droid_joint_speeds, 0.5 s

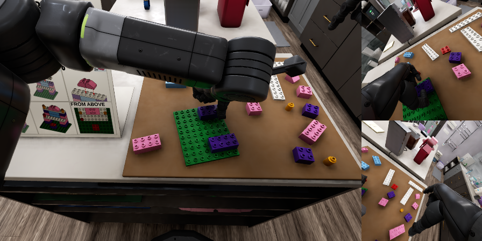R joints 134 63 -85 109 -91 92 -134, 481 -289 224, 0 0 -100, 100 0 0, 72, tips 15 -12 123, 15 105 124, 7 44 74, -10 40 66, -22 39 60. L joints 118 4 -97 102 70 -93 114, 475 -76 43, 2 -5 -100, -97 -25 -1, 15, tips 17 -26 106, 17 -68 108, 6 -44 74, -10 -40 66, -21 -39 59. Torso joints 167. Base. Head 2 42. Camera 169 0 387, 60 3 -80, 3 -100 -1

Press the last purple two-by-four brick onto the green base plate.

[0.00, 0.00, 0.00, 0.00, 0.00, 0.00, 0.00, 0.25, 0.000, 0.000, 0.000, 0.000, 0.000, 0.000, 0.000, 0.000, 0.000, 0.000, 0.000, 0.000, 0.000, 0.000, 0.000, 0.01, 0.02, -0.01, 0.01, 0.04, -0.04, -0.06, 0.94, 0.001, -0.009, 0.000, 0.002, 0.015, 0.001, 0.000, 0.000, 0.000, 0.000, 0.000, 0.000, 0.000, 0.000, 0.000, 0.000, 0.000, 0.000, 0.000, 0.00, 0.00]
